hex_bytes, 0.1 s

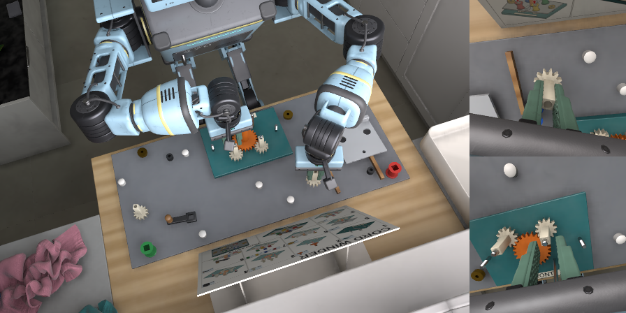R -81 954 534, 1 100 0, -96 1 -28, 24. L 135 978 438, 0 100 -1, -100 0 4, 14. Base. Camera 1062, -7 89 46, 100 8 0

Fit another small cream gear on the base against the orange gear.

8468EE7AB802803854AF973E8A27837F97FA7AAFFF800800800
